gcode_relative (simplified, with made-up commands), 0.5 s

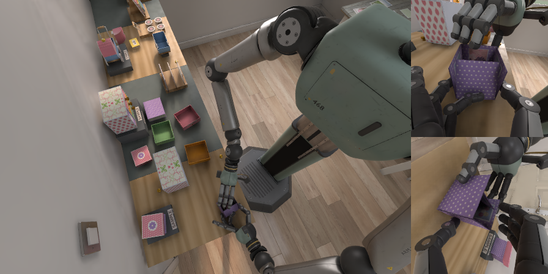R 432 -19 70, 61 57 -56, 40 38 83, 73, tips 0 -46 145, 23 44 147, 0 44 147, -23 44 146. L 431 45 37, -12 -93 -35, -99 12 1, 75, tips 0 42 146, 23 -99 132, 0 -50 149, -23 3 134. Base. Camera 545 -3 1003, -22 -32 -92, -81 58 -1

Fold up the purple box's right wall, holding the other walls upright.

T1 G91 G1 X0.0 Y0.0 Z0.0 A0.0 B0.0 C0.0 S71.9
T2 G91 G1 X0.0 Y0.0 Z0.0 A0.0 B0.0 C0.0 S59.8
T2 M100 (thumb) 0.0 -7.9 -0.9
T2 M100 (ring) 0.0 13.9 -4.1
